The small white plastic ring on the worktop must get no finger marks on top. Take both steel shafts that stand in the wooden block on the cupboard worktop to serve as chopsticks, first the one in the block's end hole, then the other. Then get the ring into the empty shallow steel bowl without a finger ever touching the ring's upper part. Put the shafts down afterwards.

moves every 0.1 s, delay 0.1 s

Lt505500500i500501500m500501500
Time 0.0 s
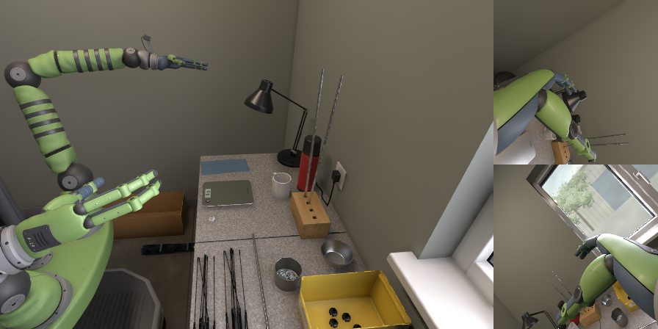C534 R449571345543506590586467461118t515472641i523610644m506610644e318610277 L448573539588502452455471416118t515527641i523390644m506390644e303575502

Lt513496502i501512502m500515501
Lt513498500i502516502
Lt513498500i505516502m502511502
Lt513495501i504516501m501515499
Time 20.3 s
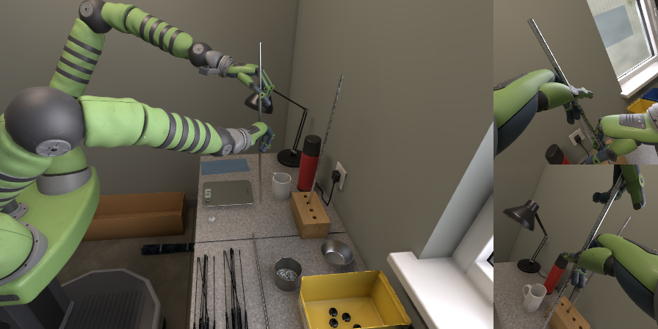C534 R516618453536581545561442555000t553576633i518529620m505528619e423546349 L514580456552581474420557519000t556433636i518470621m505472619e378527507

hold
Lt502494497i499504498
Lt505489494i499507496
Lt504487493i499508496
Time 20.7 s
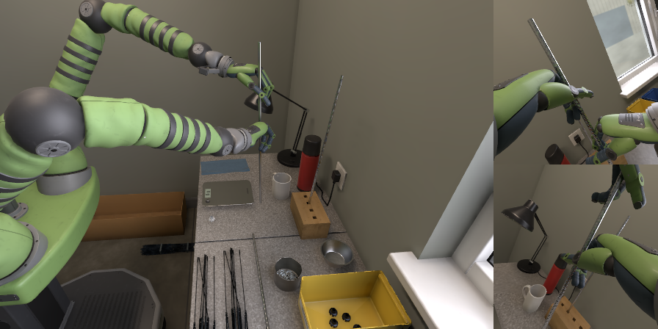C534 R517618453536581546561442554000t553574633i517527619m505528618e424546349 L514580456552581474420557518000t559432634i518471621m505472619e378527507

Lt502486491i500508495
Lt503491493i500504497
Lt506499497i500499500
Lt510508500i500494502
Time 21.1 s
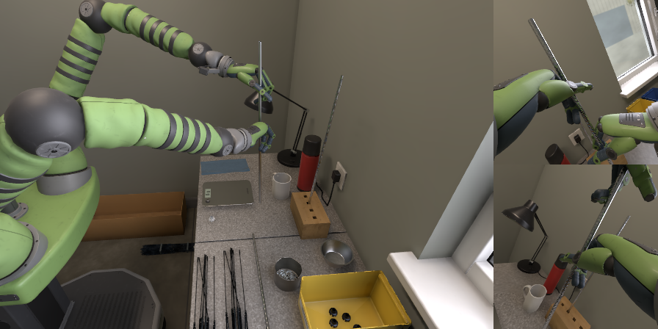C534 R517618453536581546561442554000t555569636i517527619m505528618e424547349 L514580456552582474420557519000t565419625i518478617m505472619e378527507

Lt510508500i500493502
Lt509505498i501493502
Lt505497495i501494503
Lt504495495i500499502
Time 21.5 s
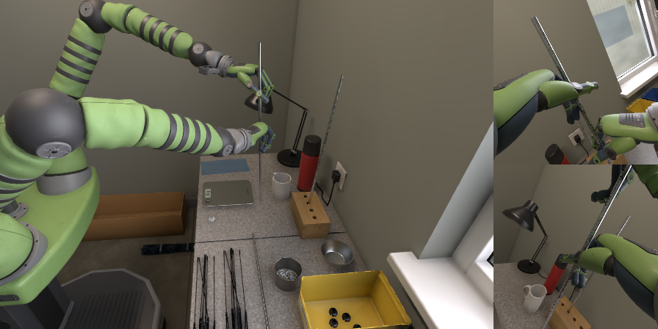C534 R517618453536581546561442554000t555567636i518528620m505528618e424547349 L514580456552582474420557519000t577426624i518470619m505472619e378527507

Lt504495495i500504501
Li498506499
Lt502499498i499507499
Li500503498
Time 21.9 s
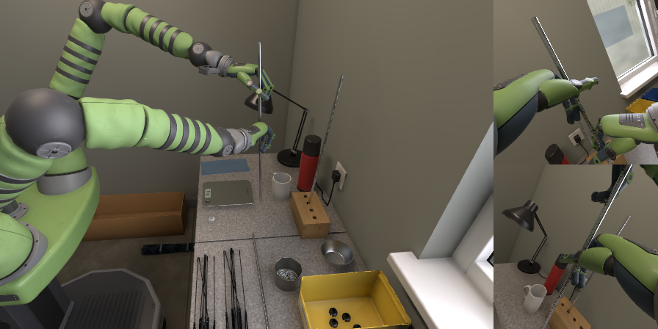C534 R517618453536581546561442554000t555567636i518529620m505528618e424547349 L514580456552582474420557519000t582420618i517474621m505472619e378527507

Li501501497
Lt500499500i501497498
L498499498i501496500
Lt499500500i501496501
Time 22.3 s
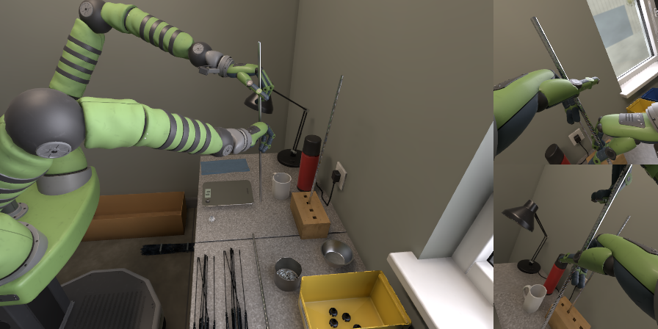C534 R517618453536581546561442554000t555567636i518528620m505528618e424547349 L514580456552582474420557519000t582421618i518473618m505472619e378527507

Lt501502500i500499501
L499499499t500501500i499501502
Lt501501501i499503502
Li498504501
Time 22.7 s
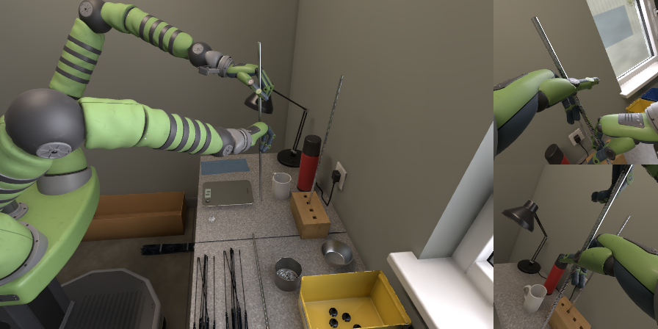C534 R517618453536581546561442554000t555567636i518529620m505528618e424547349 L514580455552582474420557519000t582421617i518472620m505472619e378527507

Lt499499500i498504499
L498499501t499499500i499503497
L495500504t499498500i501500497
L490500508i502497499
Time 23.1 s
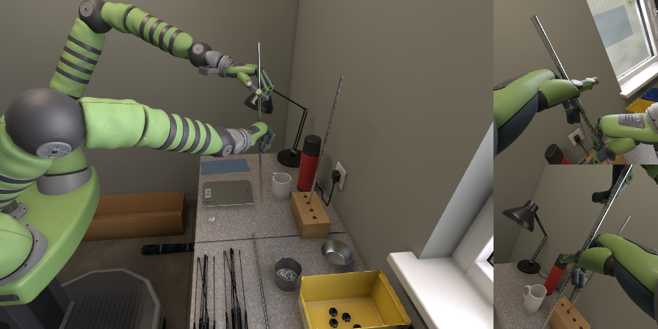C534 R517618453536581546561442554000t555567636i518529620m505528618e424547349 L514580456551582474420557519000t582421618i517476619m505472618e378527507

L482500511t500500499i502494501
L474500515t501502500i501495501
R497499497 L469503517i500499500
R496500493502500500500 L470508518t502503501i499502500
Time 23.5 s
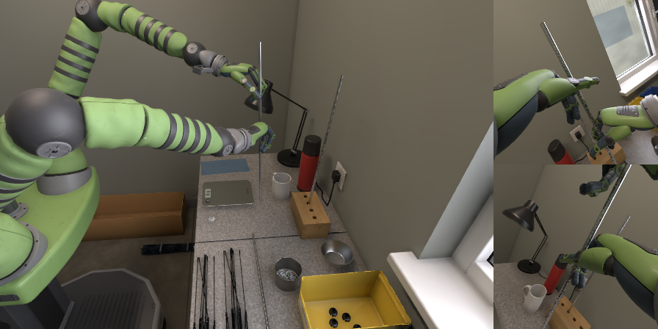C534 R517618453536581546561443554000t555567636i518528620m505528618e424547349 L508581460552581474420557519000t582422618i519470620m505472618e373526511

R493502485504500501500 L479517517499499501500i499503500
R489505475507500501500 L493527516499498501500t501500500
R484507467509500502500 L508537515499497501500t498496499
R479508462511500502500 L521544513500497501500
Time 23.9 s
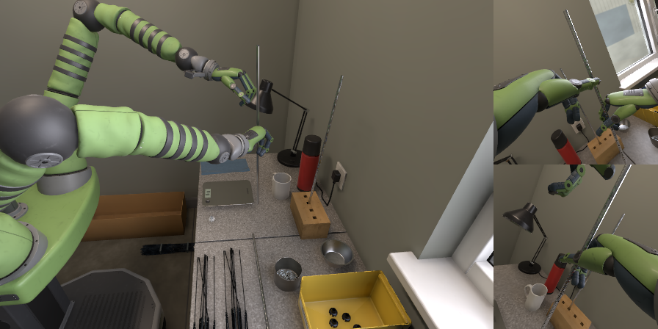C534 R513620446535578551562440550000t555567636i518528620m505528618e424548339 L503589467552582474419556516000t583422618i518473620m505472618e369529519

R474508462512500501500 L530546510500496501500t499499500
R468509465511500500500 L537545506500496501500
R463510470510500500500 L541544502500495501500
R460510474509500499500 L545542500500495501500
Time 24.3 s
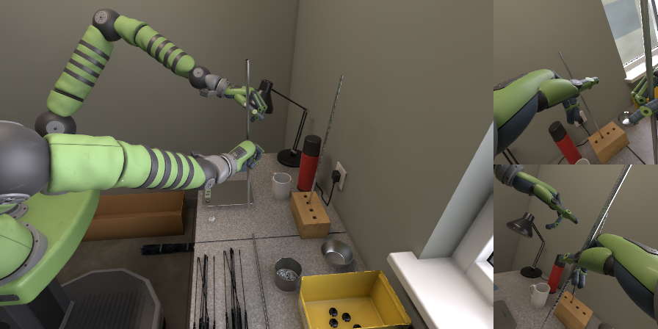C534 R505622435535572560563435542000t555567636i518528620m505528618e422550327 L513604470551582476418555513000t582420618i518473620m505472618e379536522

R458510477509500499500 L547541499500495501500
R457510478508499498500 L547540498500495501500
R457510478508500498500 L547540498501495501500
R458510477508500498500 L547539497501495501500
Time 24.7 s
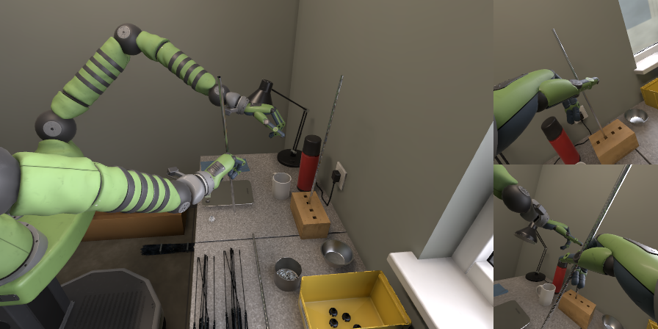C534 R489626426536564568561429534000t555567636i518528620m505528618e416551315 L532620470551583479416553507000t582421618i518473620m505472618e401549516

R459509479508500498500 L546537497501495501500
R463508481507500498500 L542534498500495501500
R469507485506500499500 L534528498500496501500
R477505489504499499500 L524520499
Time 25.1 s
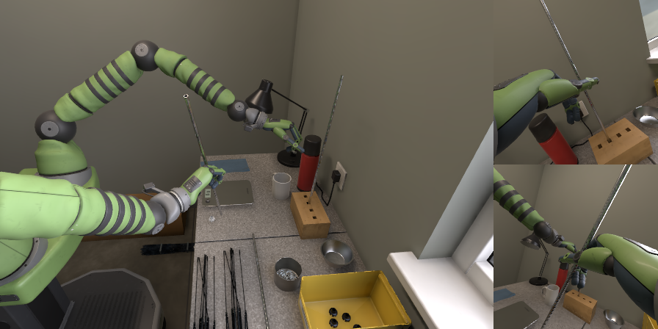C534 R476629419538557573560425527000t555567636i518528620m505528618e413552308 L547633469550585482414551503000t582421618i518473620m505472618e414560507

R485503493503499500500 L514511499
L506505500500499499500
hold
R498499500500500500500
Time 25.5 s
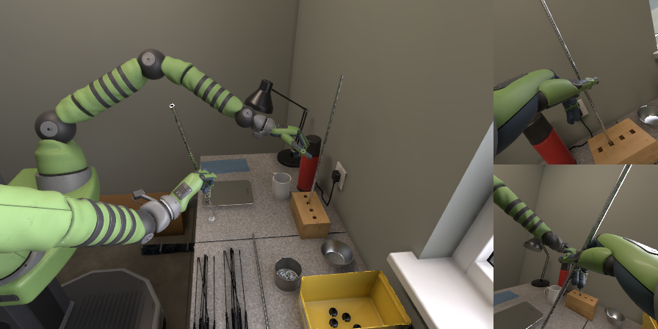C534 R473629418538555575559424526000t555567636i518528620m505528618e413553306 L551636469550585483414552502000t582421618i518473620m505472618e417564505

L499499501
hold
L501498500
L504498499
L510499498
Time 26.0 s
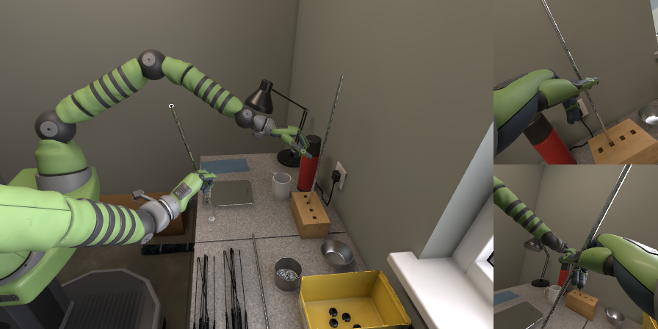C534 R473629418538555575559424526000t555567636i518528620m505528618e413553306 L551636469551584483414552502000t582421618i518473620m505472618e417564505

L518500497
L525499496
L529499494501499500500
L529499493
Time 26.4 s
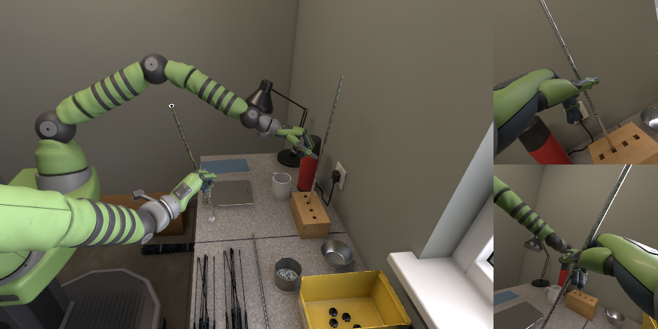C534 R473629418538555575559424526000t555567636i518528620m505528618e413553306 L557637468551585483414552502000t582421618i518473620m505472618e421568501

L525499491
L520499491
L514498492
L509498493
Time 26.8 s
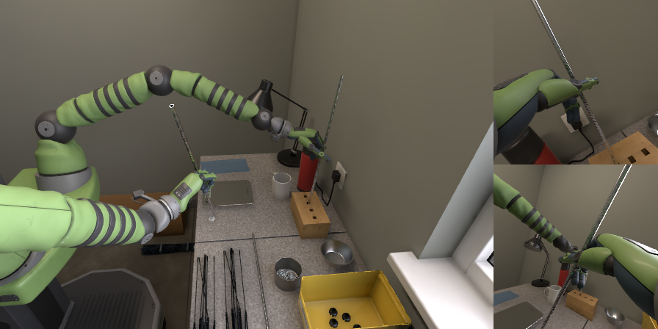C534 R473629418538555575559424526000t555567636i518528620m505528618e413553306 L567637465550585484414551502000t582421618i518473620m505472618e427576488

L505498495
L502499497
hold
R499499501
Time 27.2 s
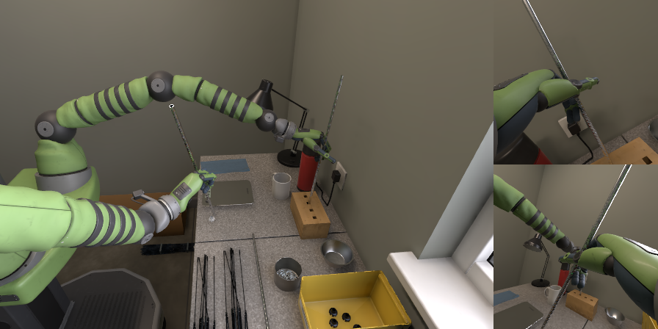C534 R473629417538555575559424526000t555567636i518528620m505528618e413553306 L570637463551585484414552502000t582421618i518473620m505472618e428577486

hold
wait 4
L498498502
hold
hold
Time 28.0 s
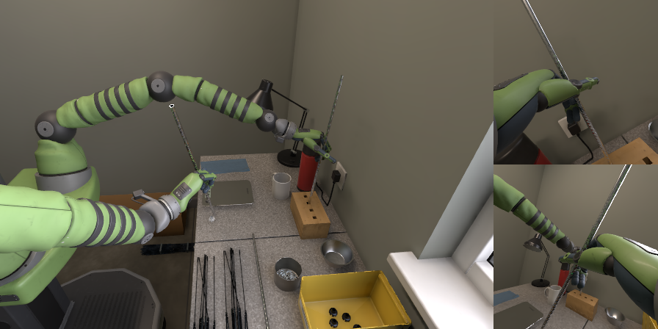C534 R473629418538555575559424526000t555567636i518528620m505528618e413553306 L570637463551585484414552502000t582421618i518473620m505472618e428577486

hold
L499499500t495501504
Lt494501505
Lt494502505
Lt494503505
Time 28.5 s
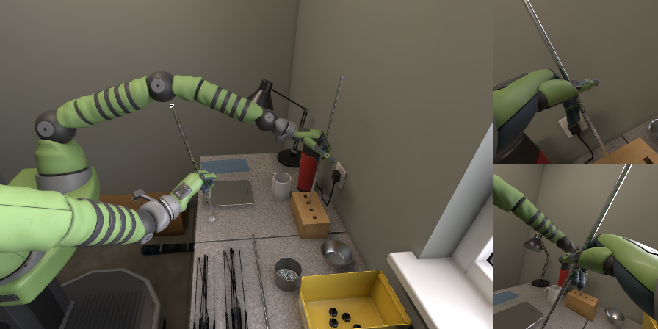C534 R473629418538555575559424526000t555567636i518528620m505528618e413553306 L570637463551585484414552502000t577422622i518473620m505472618e428577486

Lt494503505
Lt494503504
Lt493501504
Lt493500503
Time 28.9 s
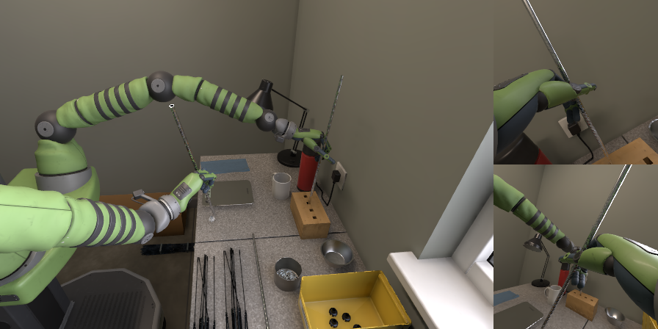C534 R473629418538555575559424526000t555567636i518528620m505528618e413553306 L570637463551585484414552502000t570425627i518473620m505472618e428577486

Lt493498503
Lt493499503
Lt493499502
Lt493502503i500501499
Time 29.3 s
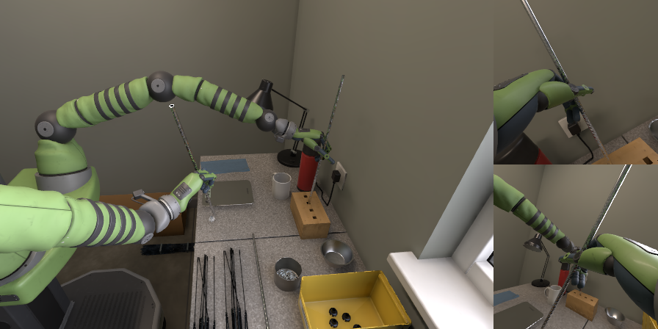C534 R473629418538555575559424526000t555567636i518528620m505528618e413553306 L570637463551585484414552502000t561427631i518473620m505472618e428577486

Lt494505504
Lt492498501
L499495501t491487496
L499489501t491489497
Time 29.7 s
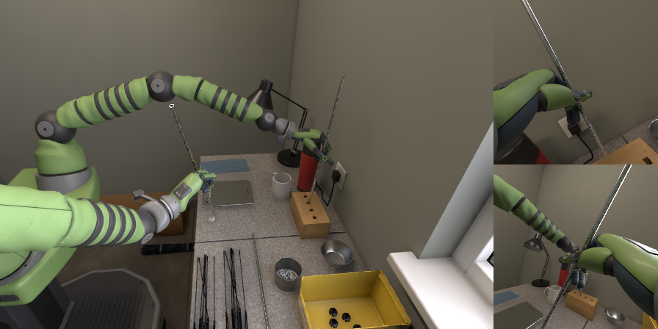C534 R473629418538555575559424526000t555567636i518528620m505528618e413553306 L570636463551585484414552502000t554430635i518473619m505472618e428577486

L500478501
L500469500t492494499
L500461500t492488496i499502499
L498457501t491483493i499503499
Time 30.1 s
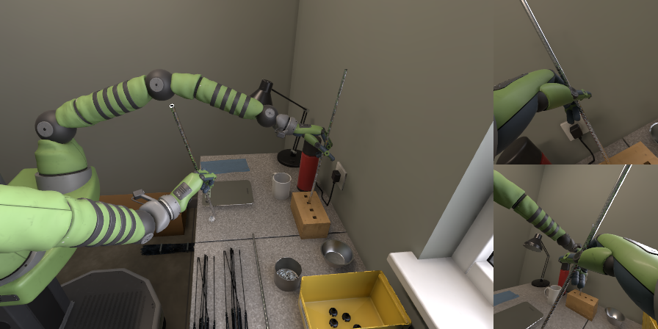C534 R473629418538555575559424526000t555567636i518528620m505528618e413553306 L570630463550585484414551502000t552431637i518472620m505472618e427573483

R498500501 L489461501500499499500t491480491i498504499
R498501502 L477468503499498498500i498504498
R497501503 L463481505499497496500t491481492i498506496
R497502503 L451490506499496496500
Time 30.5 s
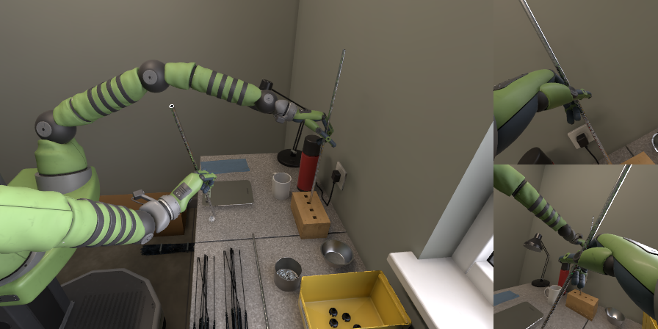C534 R473630418538555575559424526000t555567636i518528620m505528618e413554306 L567618464551584484415552500000t553431636i518471622m505472618e424565482

R497502504 L441498507498496495500e464462551
R497503504 L435501507497497495500
R497503504 L432505509496500494500
R497503504 L431505509496503493500
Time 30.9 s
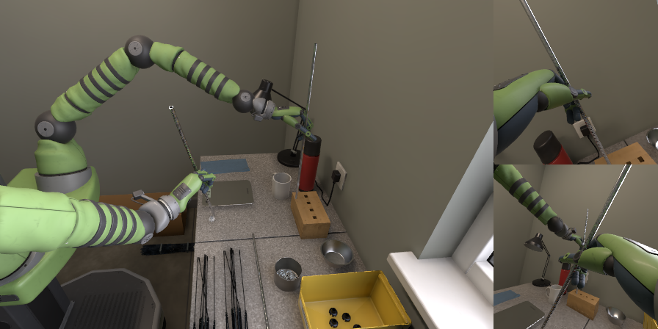C534 R472631419538555575559424526000t555567636i518528620m505528618e414555307 L549616466557581485418557495000t553430636i518472621m505472618e411551498

R497503504500499499500 L431508511495506492500
R497503504 L432509513494509491500
R498503503 L433512515493512490500
R497503503501500500500 L433513517493514490500
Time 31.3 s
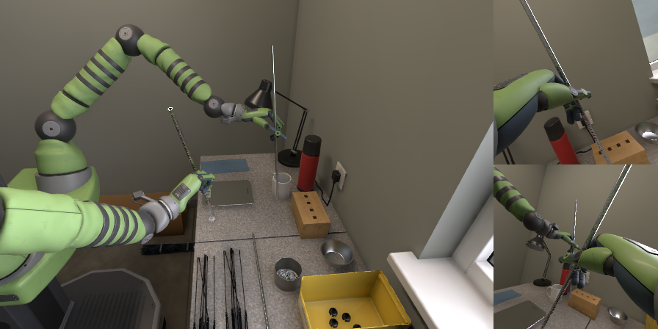C534 R471632420538554575559423526000t555567636i518528620m505528618e416556307 L526618469564574478424565496000t553430636i518472621m505472618e397547519

R497503504 L434515517493516490500
R497504504 L434515518493517490500e459528558
R497503504 L434516518493518491500
R497503504 L435516519493517491500
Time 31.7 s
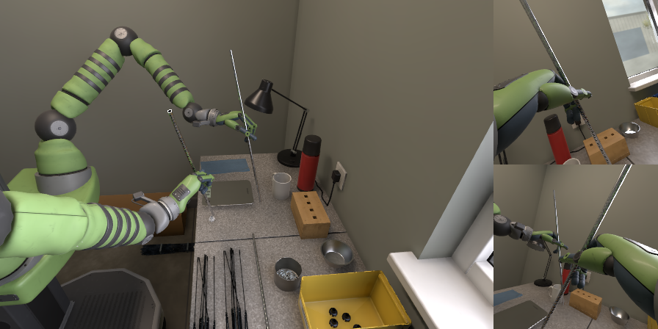C534 R471634422537554576559423525000t555567636i518528620m505528618e418558308 L503622474568563462433574503000t553430636i518472621m505472618e383552538

R497503504 L435515519494516492500
R497503504 L435515518495515493500
R497503503500499499500 L435515517497513494500
R496504503 L435515516498510495500
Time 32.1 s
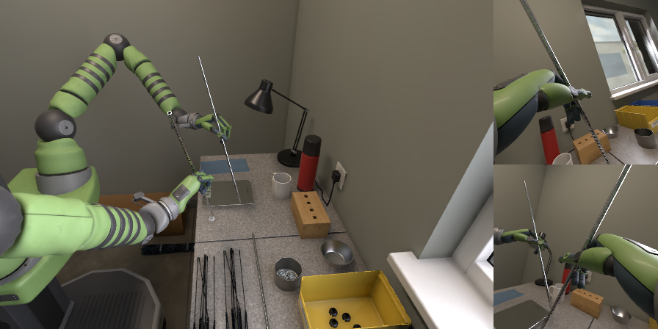C534 R470635423538554576559423525000t555567636i518528620m505528618e420560308 L477627480564552444444582511000t553430636i518472621m505472618e364561554

R497506503 L440516514499508496500
R497509503 L447517512500506497500
R498512502 L460519510500504498500
R498515501501500500500 L472520507
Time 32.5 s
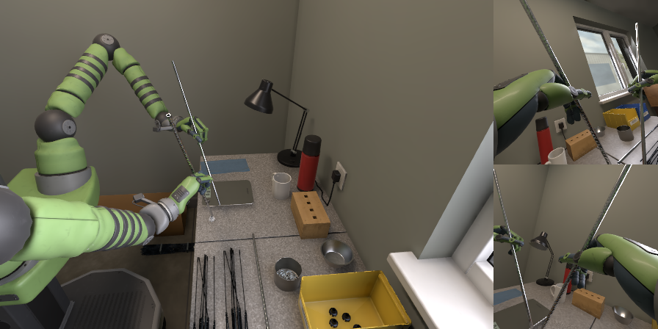C534 R469638425537553576558423526000t555567636i518528620m505528618e422563309 L457632483562548438449585515000t553430636i518472621m505472618e354561557

R499514500 L484517504500501499500
R499512500 L493513502
L498508501
R499503499
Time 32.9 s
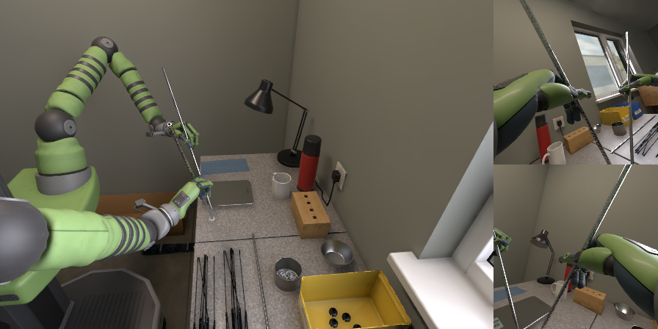C534 R469642425537553577558422525000t555567636i518528620m505528618e424567309 L452638485562547437450585516000t553430636i518472621m505472618e353565559

L499501500
hold
hold
hold
hold
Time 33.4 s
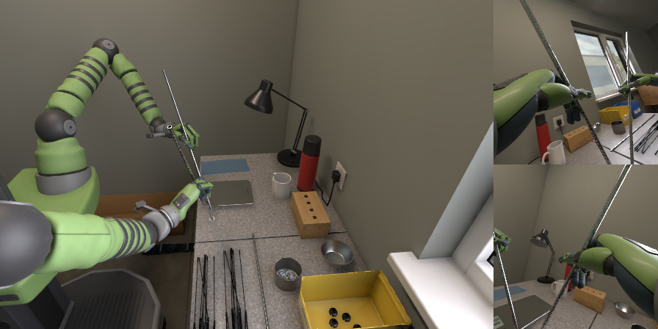C534 R469643425537553576558422525000t555567636i518528620m505528618e425568309 L452639485562547437450585516000t553430636i518472621m505472618e353566560

L500499499
L500499498
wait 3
L498499499
R499501499 L497500498
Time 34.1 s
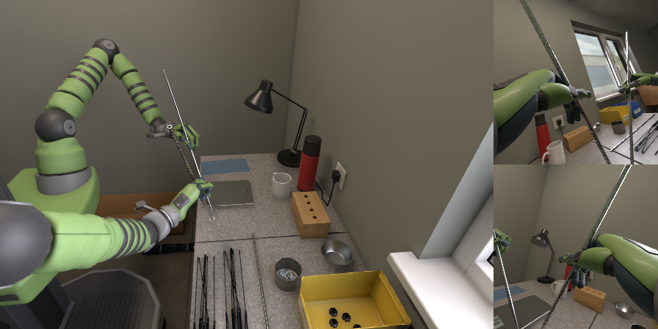C534 R469643425537553576558422525000t555567636i518528620m505528618e425568309 L452639485562547437450585516000t553430636i518472621m505472618e353566560

R499503499 L496503498499500500500
R499506499 L497505498
R499509499 L498509498
R499511499 L498510499
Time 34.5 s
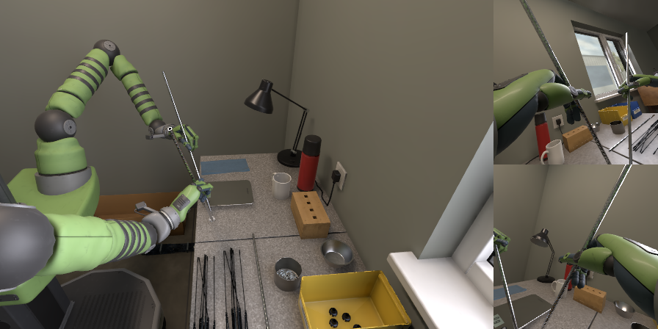C534 R469645425537553576558423525000t555567636i518528620m505528618e425569309 L451640484562547437450585515000t553430636i518472621m505472618e353567560

R498509499 L499509499
R498507499 L499506499
L499503499
hold
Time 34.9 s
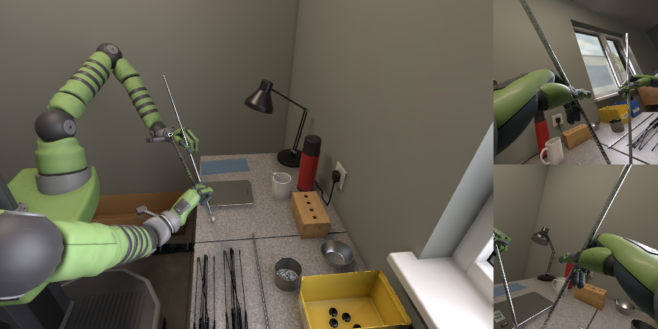C534 R469648425537553576558422525000t555567636i518528620m505528618e427573309 L451644484562547437450586515000t553430636i518472621m505472618e355571562

hold
R499499500
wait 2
L499500499
R499500500
R499501501 L500501498
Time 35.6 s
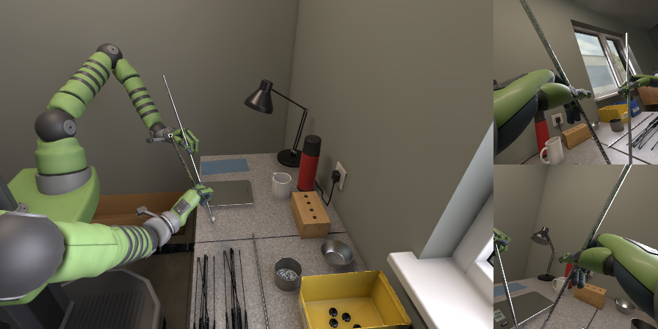C534 R469648425537553576558422525000t555567636i518528620m505528618e427573309 L451644484562547437450586515000t553430636i518472621m505472618e355571562

R499501503500501501500 L500502496
R499501504 L500502495
R498500504 L500501495
R498500504 L500499495
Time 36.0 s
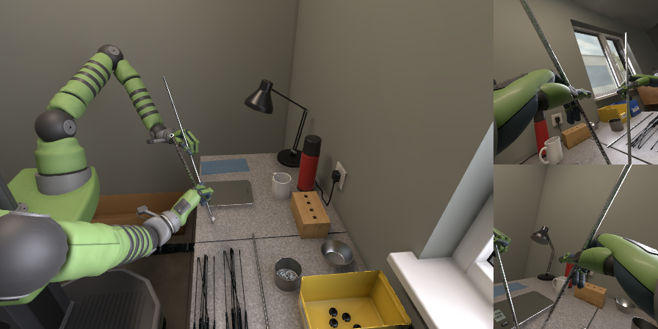C534 R469649426537553576559423525000t555568636i518528620m505528618e428574310 L451645483561547437450586515000t553430636i518472621m505472618e356573562

R498499504 L500498494
R498498504 L500498494
R498497504 L500497494
R498496503 L500496496
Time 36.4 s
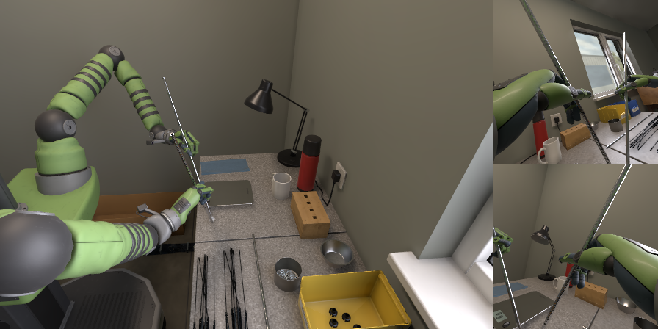C534 R468649428537553576559423525000t555568636i518528620m505528618e429574311 L452645481562547437450586515000t553430636i518472621m505472618e357573562

R498495501 L499495497
R499489500 L499489498e496492498
R499483500 L499483499e494486495
R499476500 L499477499e492479493
